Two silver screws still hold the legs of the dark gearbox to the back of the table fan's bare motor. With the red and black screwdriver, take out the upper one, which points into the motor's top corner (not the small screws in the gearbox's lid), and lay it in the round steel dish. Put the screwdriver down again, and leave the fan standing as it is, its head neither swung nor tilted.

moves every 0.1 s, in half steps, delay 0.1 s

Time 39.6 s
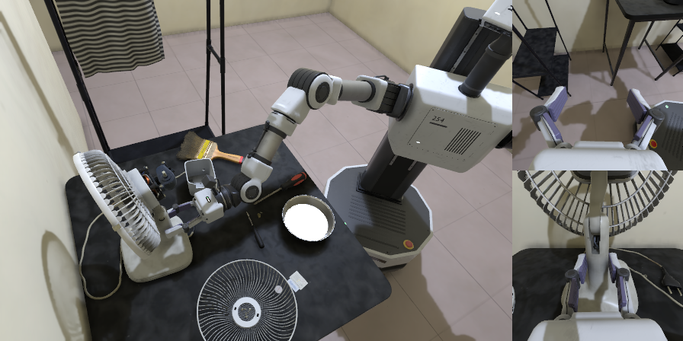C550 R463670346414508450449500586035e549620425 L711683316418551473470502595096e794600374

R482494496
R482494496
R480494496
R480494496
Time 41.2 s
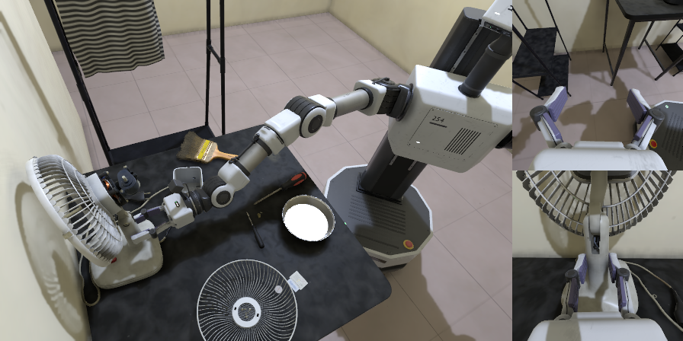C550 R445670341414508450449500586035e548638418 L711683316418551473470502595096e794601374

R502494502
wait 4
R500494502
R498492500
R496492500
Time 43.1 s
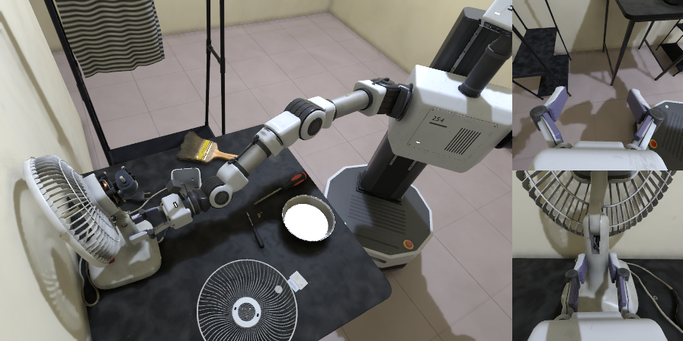C550 R444670341414508450450500586035e548640417 L711683316418551473470502595096e794601374

R500492502
R498492502
R496492502
R496494500
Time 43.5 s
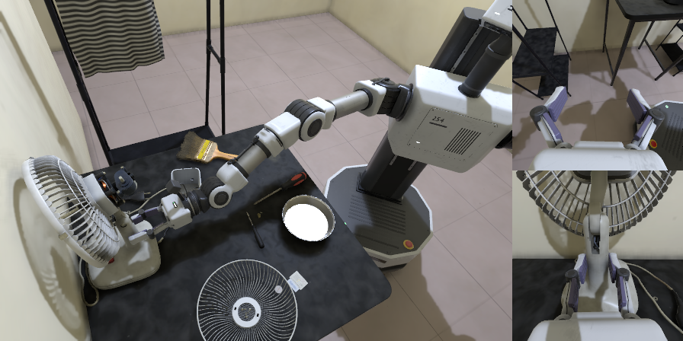C550 R444670341414508450450500586035e548641417 L711683316418551473470502595096e794601374

R498494500
R498492500
R498492502
R498492502
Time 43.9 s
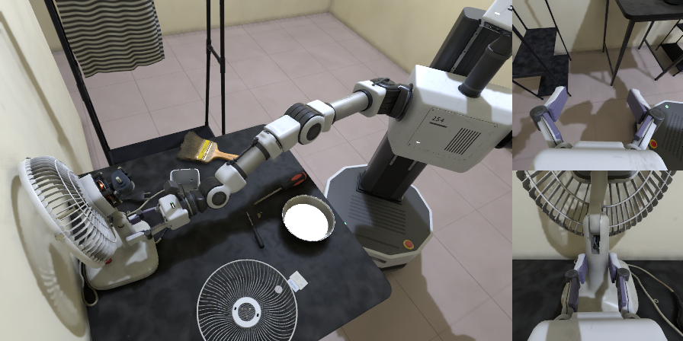C550 R443670341414508450450500586035e549644416 L711683316418551473470502595096e794600374

R498494502
R498492502
R498492502
R498492502
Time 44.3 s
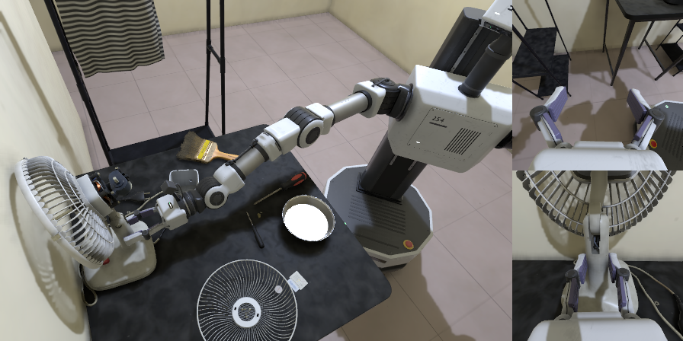C550 R441670340414508450450500586035e549647415 L711683316418551473470502595096e794600374

R500494502
hold
R502492504
R502492504
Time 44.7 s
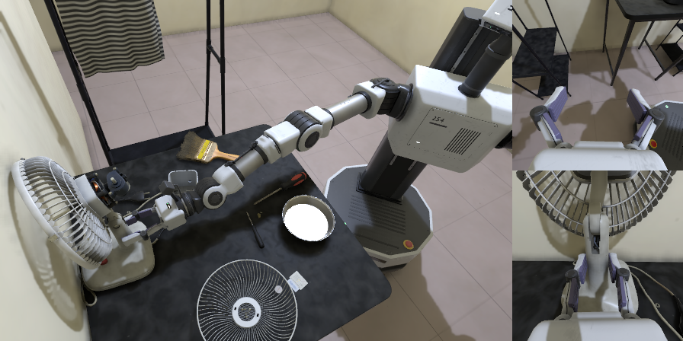C550 R441670340414507450450500586035e549649415 L711683316418551473470502595096e794601374

hold
hold
hold
R502494504
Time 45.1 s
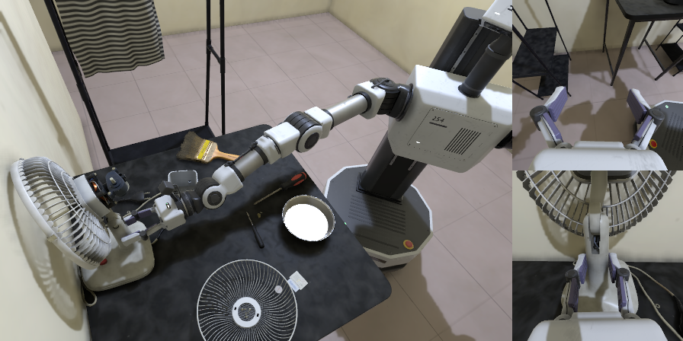C550 R440670340414508450450500586035e549650415 L711683316418551473470502595096e794601374

R498494504
R497494506
hold
R501494506
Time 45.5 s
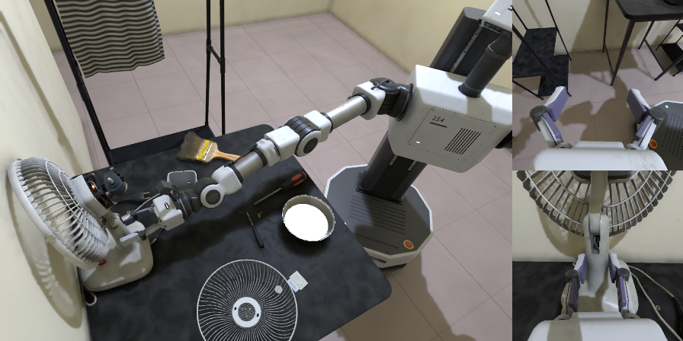C550 R439670340414508449449500586035e549654415 L711683316418551473470502595096e794601374

hold
R503494506
hold
R503496506498500502500
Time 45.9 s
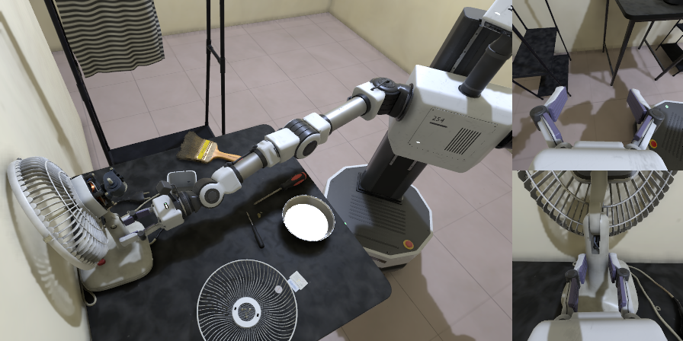C550 R439670340414508449449500586035e549657415 L711683316418551473470502595096e794600374

hold
hold
hold
R503496508498502502522e500486500
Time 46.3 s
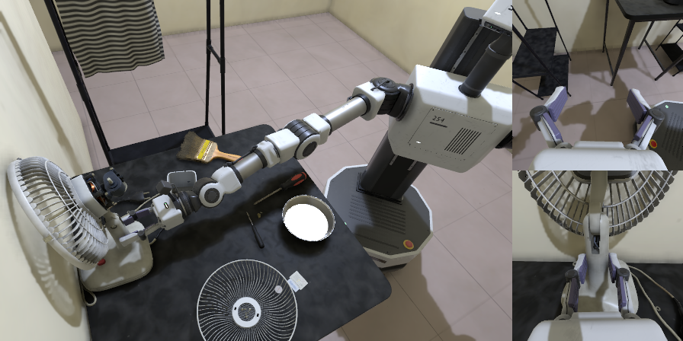C550 R439670340414508449449500586035e549658415 L711683317418551473470502595096e794600374

R505496508
hold
R507500505
R509500509
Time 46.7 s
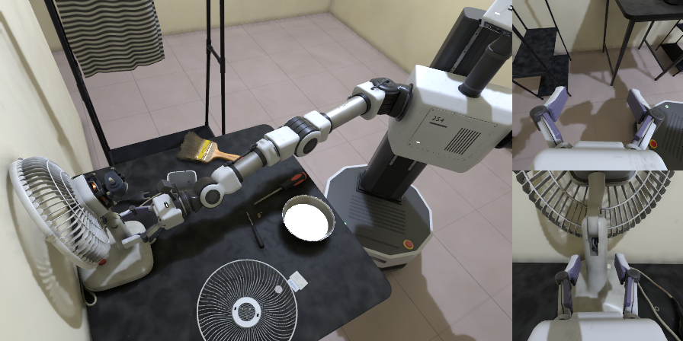C550 R439670340414507450449500586057e549655415 L711683317418551473470502595096e794601374

R515498513
R526496518
R538496522
R549496531
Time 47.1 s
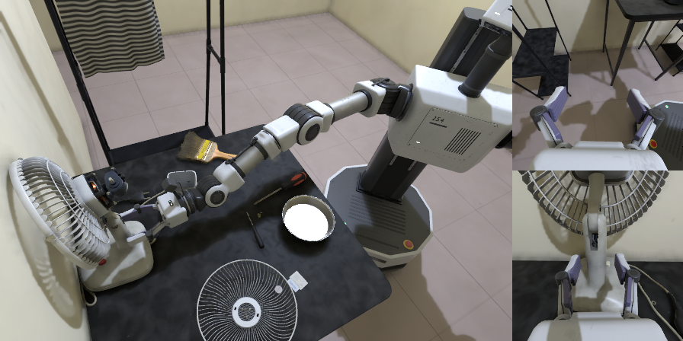C550 R442670342414506450449500586057e548645417 L711683317418551473470502595096e794601374

R558498537
R564500540
R562500538
R556498535
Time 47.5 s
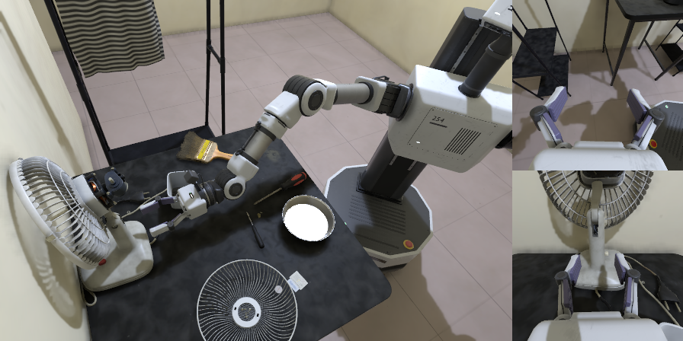C550 R455670349414506449449500586057e547627426 L711683317418551473470502595096e794601374

R545498528
R526500518
R509500507502500500500
hold
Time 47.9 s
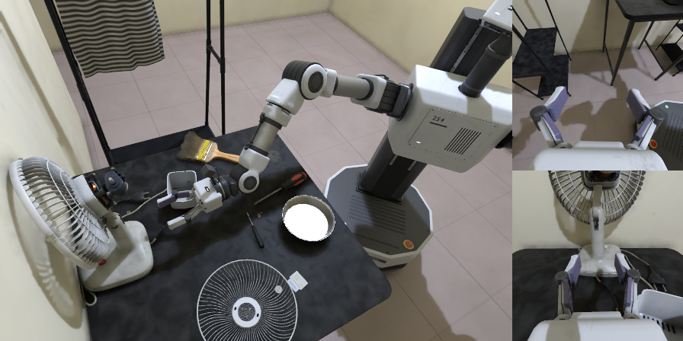C550 R462670354414506449449500586057e546619433 L711683317418551473470502595096e794601374

hold
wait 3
R500494502 L502496502
R500488502e502494496 L502490502e496490496
R502480504e501484494 L502482502e493480495
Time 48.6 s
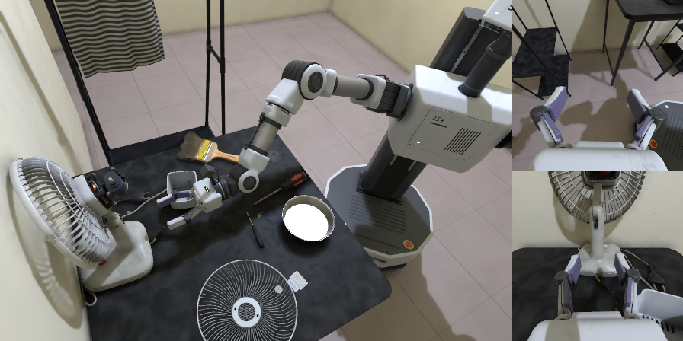C550 R462670354414507449449500586057e546619433 L711683316418551473470502595096e794601374

R502472504e501478494 L502474502e493472495
R502468502e501474494 L502468502e493468495
R500462500e501468494 L502462502e494462497
R502454502e501460494 L502456502e494456497
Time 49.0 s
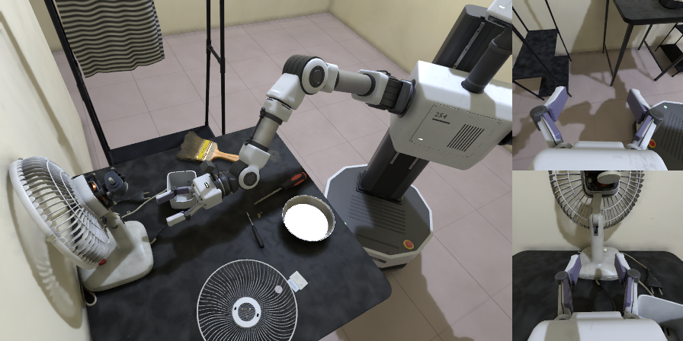C550 R462666354414507449449500586057e546614433 L711678317418551473470502595096e794596374

R502448502e502456496 L502450502e496452498
R502444502e502454498 L502444502e496450500
R500444502e502454498 L502444502e496450500
R500446502e502454496 L502448502e494450499
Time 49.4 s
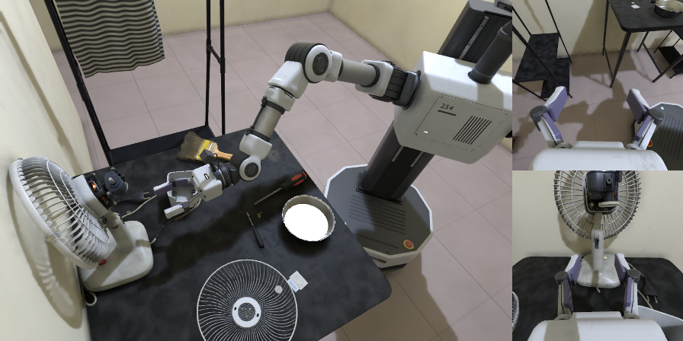C550 R462656354414507449449500586057e546605433 L711668317418551473470502595096e794587374

R502452502e501458494 L502454502e493454495
R502452502e501458494 L502452502e494454497
R502452502e502458496 L502452502e494452497
R502450502e502458496 L502452502e494454497
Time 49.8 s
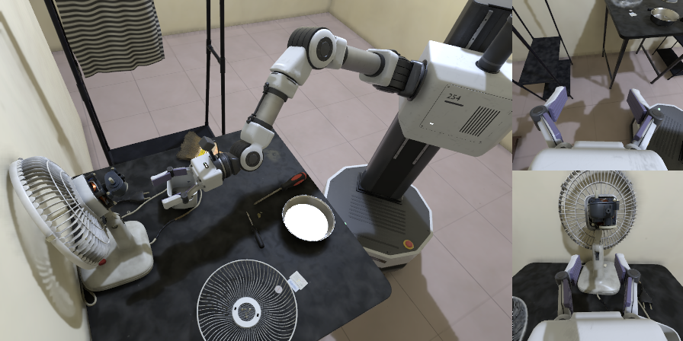C550 R462646354414507449449500586057e546595434 L711658316418551473470502595096e794577375

R502454502e501460494 L502456502e493456495
R502458502e501462492 L502458502e493456495
R500456502e501460494 L502456502e493454495
R502454502e501460494 L502456502e493456495
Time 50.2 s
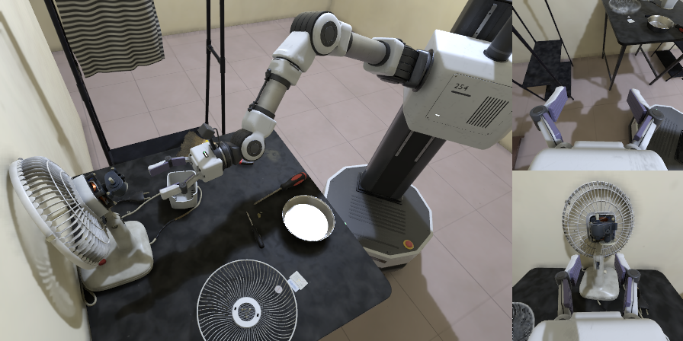C550 R462637354414507449449500586057e546586434 L711649317418551473470502595096e794568375

R502450502e502458496 L502450502e494454497
R502452504e501458494 L502452502e494454497
R500454502e501460494 L502454502e493454495
R502456502e501460492 L502458502e493456493
